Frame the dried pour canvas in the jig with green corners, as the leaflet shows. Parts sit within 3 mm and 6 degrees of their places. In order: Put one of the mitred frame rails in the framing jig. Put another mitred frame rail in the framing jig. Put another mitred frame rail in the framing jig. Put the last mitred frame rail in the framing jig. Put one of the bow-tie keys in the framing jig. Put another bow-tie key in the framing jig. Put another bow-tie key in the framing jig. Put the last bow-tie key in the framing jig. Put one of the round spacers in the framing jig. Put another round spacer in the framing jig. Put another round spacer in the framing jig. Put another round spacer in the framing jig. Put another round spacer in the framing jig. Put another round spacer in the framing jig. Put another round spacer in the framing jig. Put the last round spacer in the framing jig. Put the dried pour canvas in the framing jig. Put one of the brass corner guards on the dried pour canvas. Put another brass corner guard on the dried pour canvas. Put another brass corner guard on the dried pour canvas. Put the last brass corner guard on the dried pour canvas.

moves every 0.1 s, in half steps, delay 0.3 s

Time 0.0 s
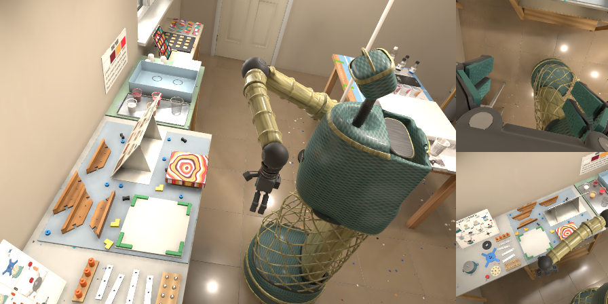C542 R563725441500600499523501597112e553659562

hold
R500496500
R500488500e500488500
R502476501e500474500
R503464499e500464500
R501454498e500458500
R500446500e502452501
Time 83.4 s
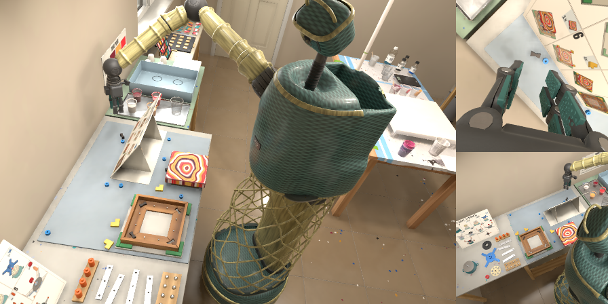C542 R392758597500600500552500415039e483635644

B499500474
hold
R497496486
hold
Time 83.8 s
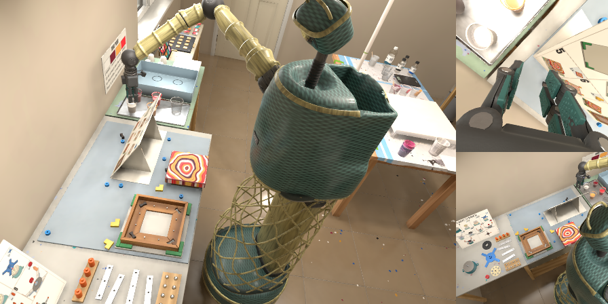C542 R408758627500600500540500408039e503635660

hold
hold
hold
hold
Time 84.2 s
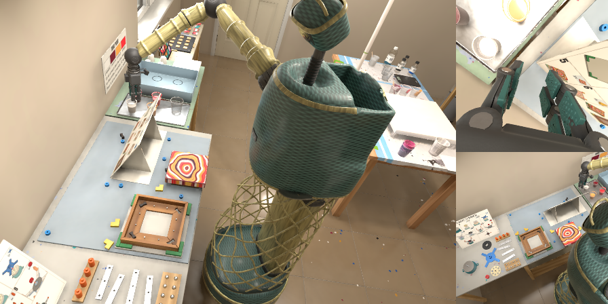C542 R409759630500600500538500408039e505634661

hold
hold
hold
R493514493495478508500
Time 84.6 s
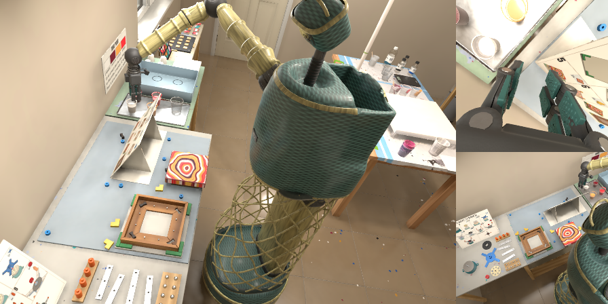C542 R409758629500600500538500408039e505633660

R484526480490456515497
R482536472485442519500
R480534461482436522496
R481530455480434520500
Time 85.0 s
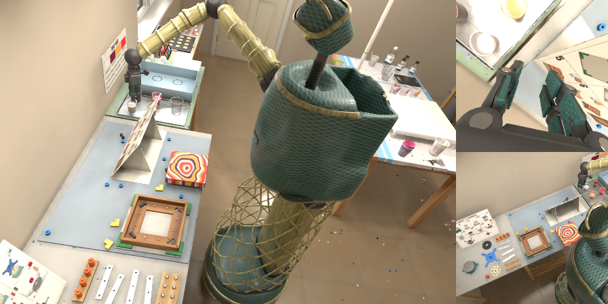C542 R409758627498600499545500411039e506635662

R482528453477434518500
R482528453474434514500
R484528454475436513496
R483528456476438508500
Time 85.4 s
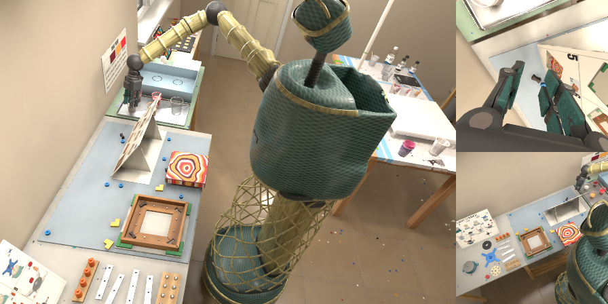C542 R404766620488598483580499440035e507646665

R485528457473438505500
R485530457471436501500
R484534459472434499500
R482546460473434497497
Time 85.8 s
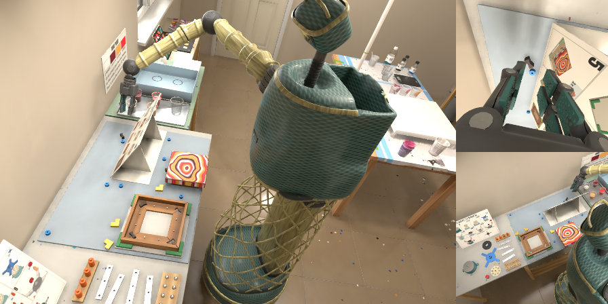C542 R400773611495592461599499485031e503658664

R484564466477440492500
R490570475484456492500
R495562485492478497500e466566450
R499538497e492544486
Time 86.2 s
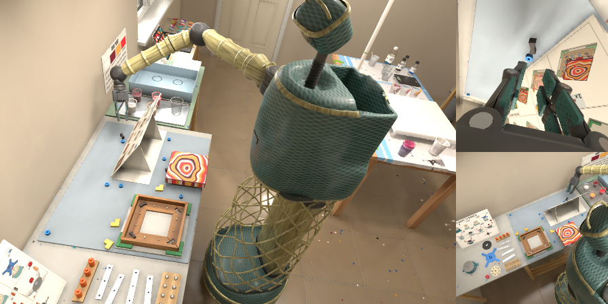C542 R397781602520582446594500534028e487672652

hold
R501498498
R499498497500500500500
hold
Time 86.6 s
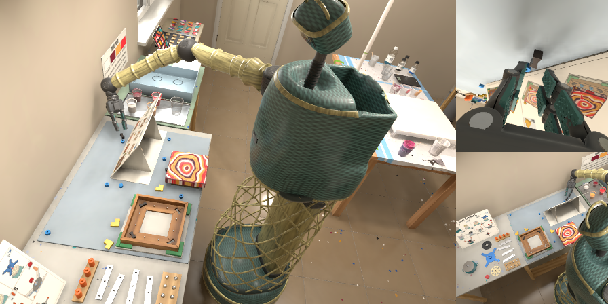C542 R395794599534576445585500553028e478687640

hold
R503514499502500501500
R503528495502498501500
R503534495
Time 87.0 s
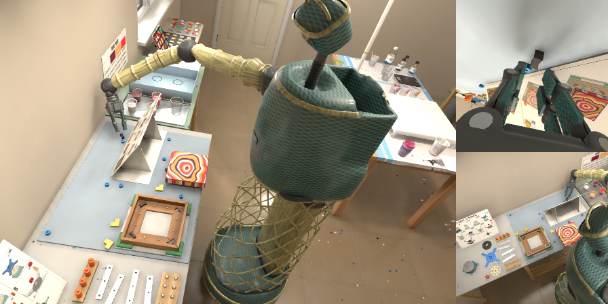C542 R395795598534576445585500553028e478687639

R501530498
R501518498
hold
hold
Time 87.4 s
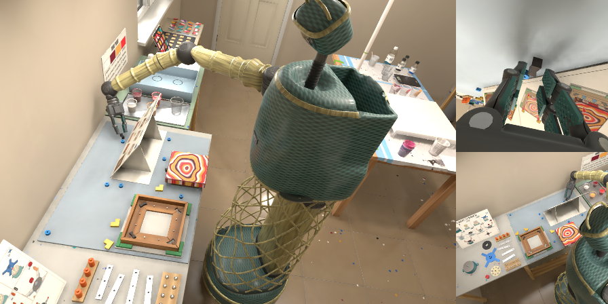C542 R395800598535576446584500554028e477690637

R501496498502500501472
hold
R500500500500500500500
hold
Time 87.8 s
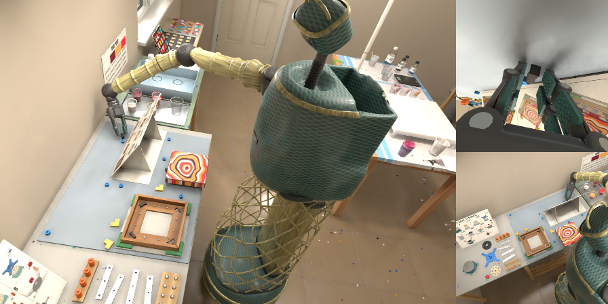C542 R396802598534577446584500554028e476692636

hold
hold
R501474498
R501446498
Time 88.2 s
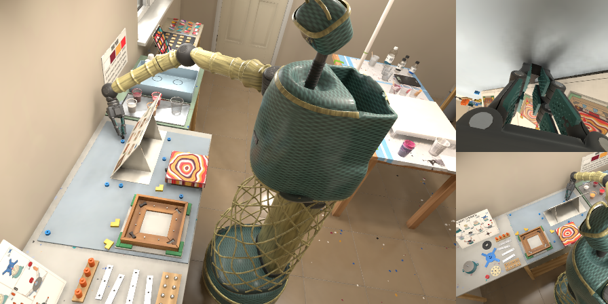C542 R395802598534577446584500554015e476692637

R500412500
R503390499
R503378499
R501380506e521434530
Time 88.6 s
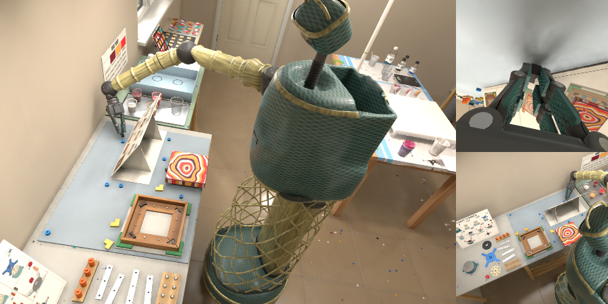C542 R395797598534577446585500553014e478688639

R500400526498496499500e515452521
R499426547498492499500
R498458567499488497500
R497480576500484500500
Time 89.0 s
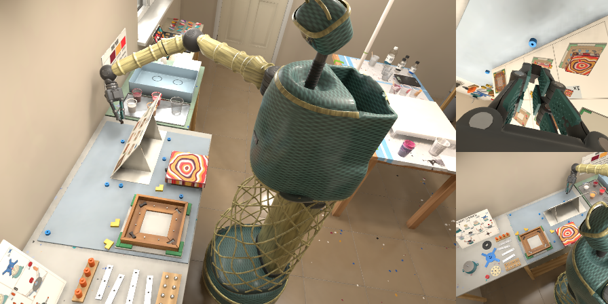C542 R395772599534577446585500553014e483673647

R499496554500482500500
R503500518500482500500
R507500471500482500500
R511498434500484500500
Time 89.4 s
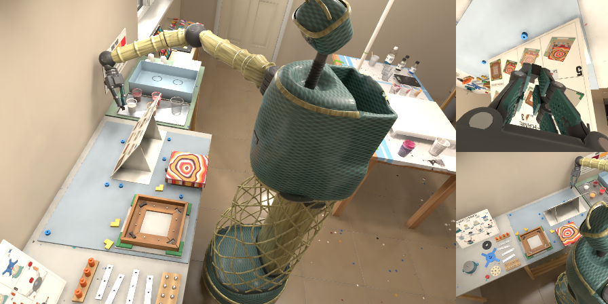C542 R395761613538577448580501560014e485670649

R514496400503482499500
R517496380500482500500
R516498373500482500500
R515498375500482500500
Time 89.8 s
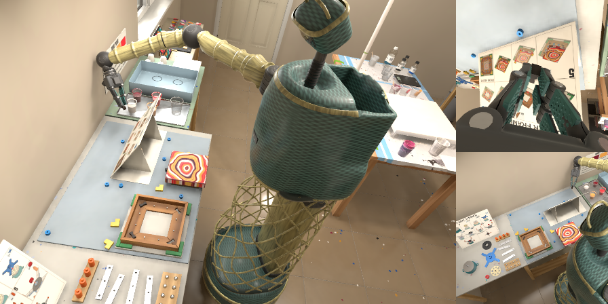C542 R396761609545576453571501570014e482670646

R515498375500480500500
R516500378498480499500
R517502380497482501500e463492443
R517502380497482501500
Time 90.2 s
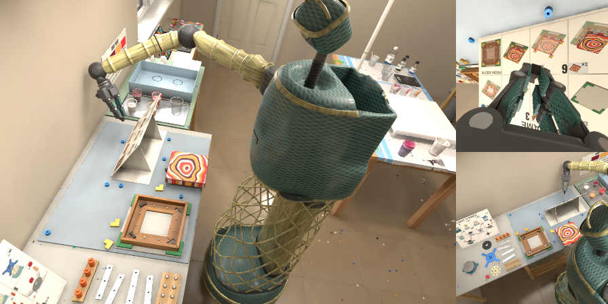C542 R399760582551577461561500580014e476668639

R516498378500482500500
R515498375500482500500
R515498375500480500500
R516500378500480500500
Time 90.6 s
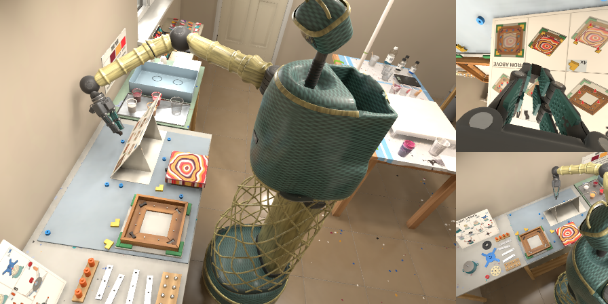C542 R402761555556576468548501588014e467667626

R515498379499482502500
R514498376499482502500
R515498375498482499500e473506400
R515498375498482499500e473506393
